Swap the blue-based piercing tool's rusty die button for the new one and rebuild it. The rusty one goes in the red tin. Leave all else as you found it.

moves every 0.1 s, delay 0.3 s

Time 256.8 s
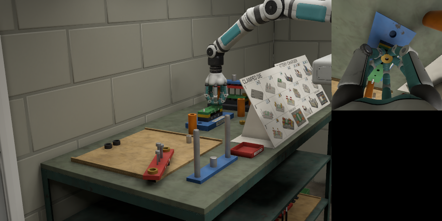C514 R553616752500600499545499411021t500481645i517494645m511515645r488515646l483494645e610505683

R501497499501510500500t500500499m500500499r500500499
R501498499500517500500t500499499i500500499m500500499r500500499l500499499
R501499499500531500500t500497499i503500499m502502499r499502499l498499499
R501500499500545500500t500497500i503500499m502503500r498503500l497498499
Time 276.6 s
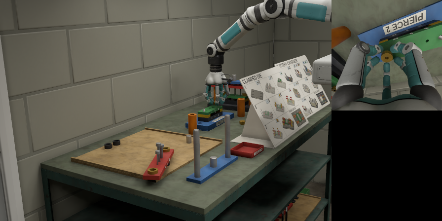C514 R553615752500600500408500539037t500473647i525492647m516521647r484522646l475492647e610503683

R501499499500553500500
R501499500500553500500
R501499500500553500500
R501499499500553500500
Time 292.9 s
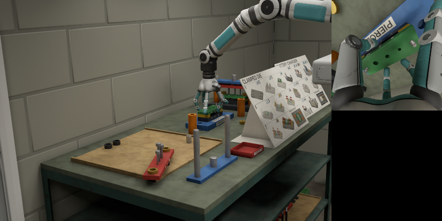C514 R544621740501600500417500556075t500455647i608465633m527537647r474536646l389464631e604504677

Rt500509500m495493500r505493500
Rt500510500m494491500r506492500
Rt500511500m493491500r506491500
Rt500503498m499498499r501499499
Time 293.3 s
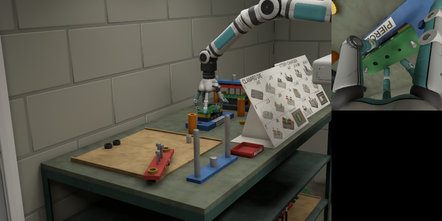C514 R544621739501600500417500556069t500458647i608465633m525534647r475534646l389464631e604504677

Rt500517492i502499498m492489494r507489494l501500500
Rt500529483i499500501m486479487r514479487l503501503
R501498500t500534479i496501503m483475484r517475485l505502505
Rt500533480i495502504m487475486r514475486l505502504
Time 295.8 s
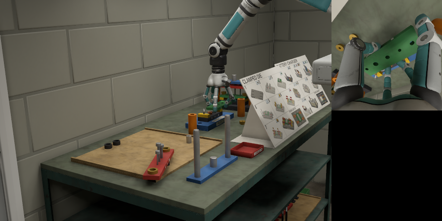C514 R553613720500600501418500557051t500465645i589471645m517528645r483528645l402469642e608480669

R511520477r501471488
R508524485
R505525492m499471488r500471488
R503520496
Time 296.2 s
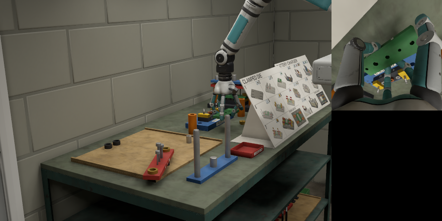C514 R559620707501600501418500558051t500465646i589471645m517528645r483528645l402469642e607477665

R502512499m500471488r500471488
R501504500500501500500
Rm501471488r499471488
hold
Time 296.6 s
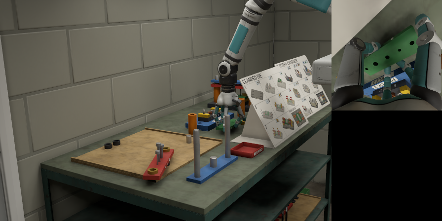C514 R561631702501600500419501558051t500465646i589471645m517528645r483528645l402469642e604483666

hold
Rm503471488r498471488
R501497500
R501500500
R501503500m503471488r497471488
R501504500
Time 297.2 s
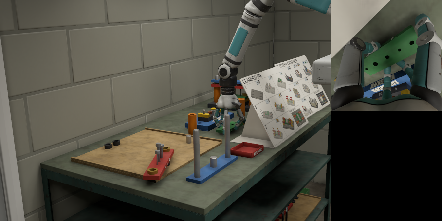C514 R561633702501600500419501559051t500464646i589471645m518527645r483527645l402469642e603484667

R501503500m504471488r496471488
hold
hold
R501497500m505471489r495471489
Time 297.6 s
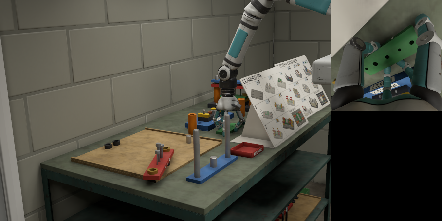C514 R561635702501600500419501559051t500464646i589471645m518527645r482527645l402469642e603486667

hold
hold
hold
R501500500t500524490m503482494r498482494l499499499
R501501500t500504498m501497499r500497499l499500500
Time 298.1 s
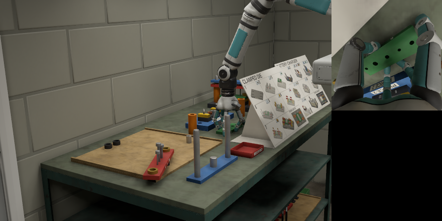C514 R561635702501600500419501559051t500464646i589471645m518527645r482527645l402469642e603486667

R501502500t500499500m500501500r499500500
Rr499500500
Rt500499500m501501500r499500500
Rr499500500l501500501
Rt500496500i502500499m504504500r496503500l500500501
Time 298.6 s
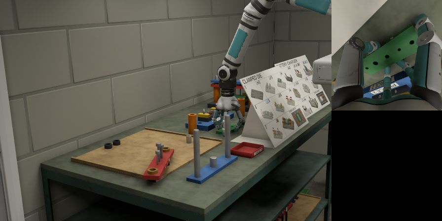C514 R561635703501600500419501559053t500462646i589471645m518528645r482528645l403469642e603486668

Rt500491501i512496494m509509501r491509501l493497495
Rt500490501i515495491m510510502r489510501
Rt500490501i513496492m510510502r490510501l489496491
Rt500492501i507498495m509509502r492508501
Rt500495501i511497491m507507502l492497493
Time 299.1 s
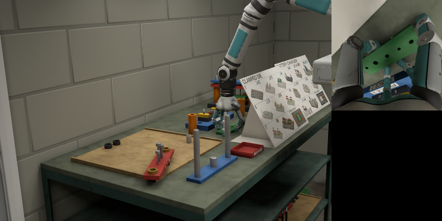C514 R561635703501600500419501559060t500459645i593470644m521531645r479531645l401468641e602486667

Rt500503500m500499501r501498501
Rt500518495i504498496m491488497r510487497l498499498
Rt500532489i498500501m483478492r518477492l503501502
Rt500534485i494502505m481475488r521473488l507502506
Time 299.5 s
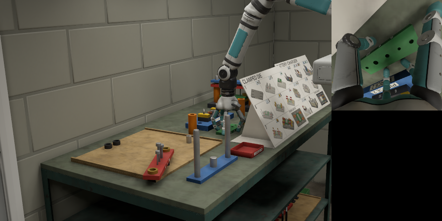C514 R561635703501600500419500559080t500451646i606466635m527537645r470539646l392465634e603486668

Rt500490503i504499496m507509503r494508503l497499497
Rt500487504i509497492m511511504r489510504
R502499499t500486504m513513504r487512504
R502499499t500489503m510511503r490510503
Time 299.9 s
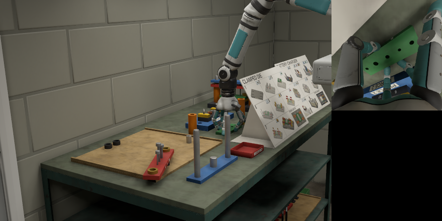C514 R561636702501600500419500559053t500464643i605466636m518528643r482529643l392465634e602486668

R502500499t500493501i502499498m508509502r493507502
R502500500t500498500
R502500500t500504499m504504501r497503500
Rt500506499m502502501r499501500
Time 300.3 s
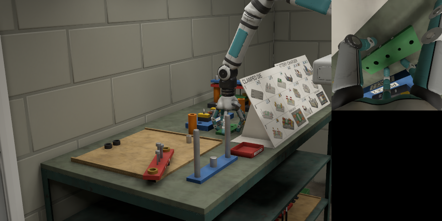C514 R561635702501600500419500559079t500451648i613463629m527537647r472538647l388463629e603486667

Rm500501500r500499499
R501500499m499500500r504496499
Rm499499500r504496499
R501498500m498498500
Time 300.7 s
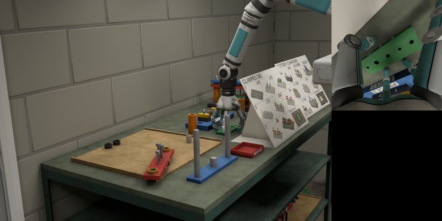C514 R561635703501600500419500559085t500452647i613463629m531541648r468542648l387463629e603486667

R502493500r502498500
R502485500m497497500
R501478500m498497499
R501475500m498498499
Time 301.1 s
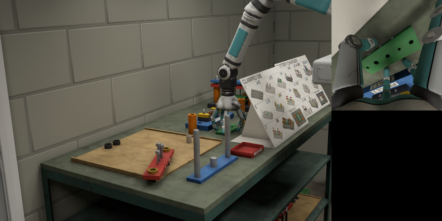C514 R561634702501600500419500559080t500454647i613463629m530540647r472538647l387463629e603485667

R501475500
R501478500
R501483500
R501488500
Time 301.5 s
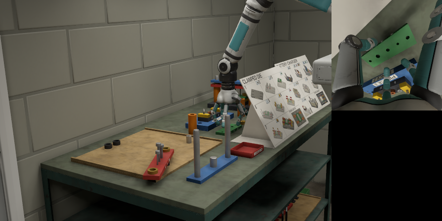C514 R561626702501600500419500559076t500454647i613463629m527537647r473537647l387463629e605479665

hold
hold
hold
hold
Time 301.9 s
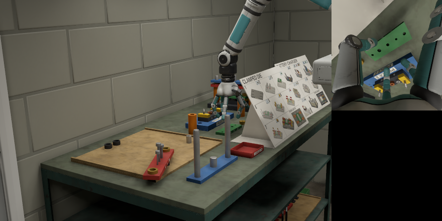C514 R561619702501600500419501559076t500454647i613463629m527537647r473537647l387463629e607474663

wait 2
Rt500496501m503503501r498503501
Rt500483503m510514503r490514503
Rt500468502m519526502r483524502
Rt500462499m521529500r481527500
Rt500474497m517523497r483523497
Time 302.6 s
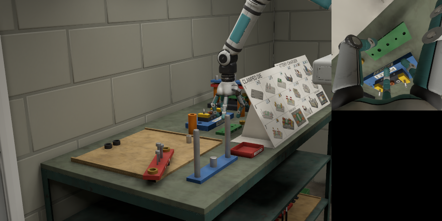C514 R561619702501600500419501559077t500453647i613463629m527537647r473537647l387463629e608474663

Rt500486497
Rt500495498
hold
Rt500503500m500500499
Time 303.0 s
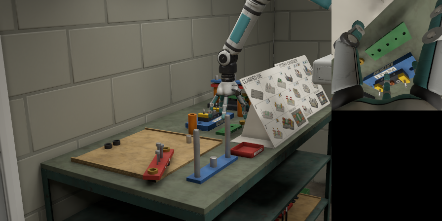C514 R561619702501600500419501559152t500414648i613463629m549568649r452566649l387463629e608474663

R501498501t500508500m497497500r502497500
R500498502t500511500m495494500r504494500
R499498503t500511500m494492500r506492500
R499498504t500509499m494491499r506492499
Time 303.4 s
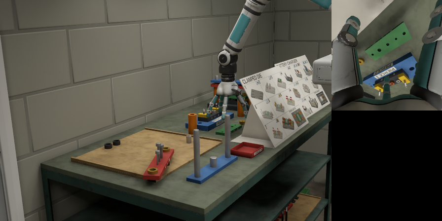C514 R561619702501600500419501559158t500410647i613463629m553572647r447572647l387463629e608474663

R499497505t500506499m494492499r506492499
R499496506t500504500m494492500r506492500
R499496506t500504500m494492500r506492500
R498496507t500506500m494491500r506491500
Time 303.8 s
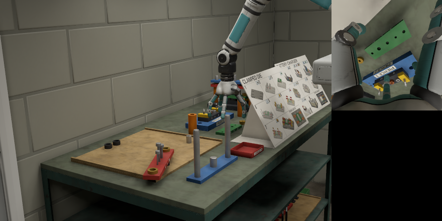C514 R560618704501600500419501559139t500424647i613463629m546563647r454563647l387463629e608474664

R497495508t500507500m493490500r507491500
R497495508t500508500m493490500r507491500
R497495509t500508500m493491500r507491500
R497495510t500508500m493491500r507491500
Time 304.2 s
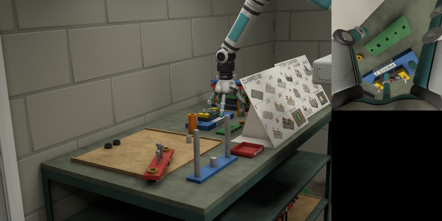C514 R559617706501600500419501559118t500430646i613463629m538553646r461553647l387463629e608475664

R496495510t500508500m493491499r507491499
R495494511t500508500m493490495r507490496
R496494512t500509500m493490492r507490492
R496493512t500510500m494491490r506491490
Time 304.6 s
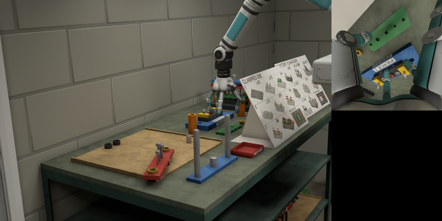C514 R557615710501600500419501559094t500440646i613463629m530542647r469542647l387463629e608476666

R495493513t500511498m495492491r506492490
R495493513t500511493m495492494r506492493
R495494513t500511490m497495497r505493497
R495494513500499501500t500510489m498498499r502498499
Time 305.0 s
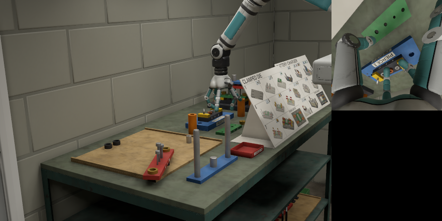C514 R555613715501600500419501559066t500451646i613463629m521529639r478530639l387463629e608477667

R494493513t500510493m497497500r502497500
R495493513t500509497
R495493513t500501501i499501501m497496497r503496497l501501501
R495493513t500494502i500501500m499499500r501499500l499500500
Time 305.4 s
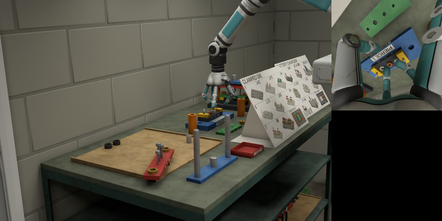C514 R552610721501600500419500558044t500466636i613463629m517523633r484522633l387463629e608480669

R494493513t500497499
R495494513t500503498i501500499m501501501
R495494513t500503497i500499500m498498499r502498499l501500501
R495495513t500513492i496501504m493491493r506491493l502501502
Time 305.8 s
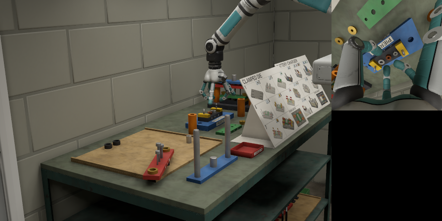C514 R549607727500600500418500558036t500470635i612464630m514519632r486519632l387464629e608483671

R496498511t500503500i499500500m501500500r499500500l499500499
R496501511t500501502
R496504509i502499498m504505503
R497507507i502499498
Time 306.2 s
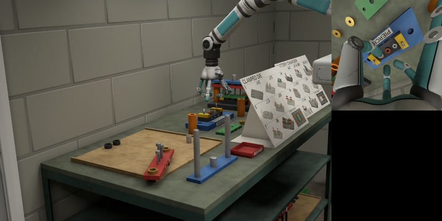C514 R546605733500600500418500558030t500474631i612463630m512517631r488517631l388464630e607487673

R499508504
R500508502i503499497r500501500
R500507501
R501507501
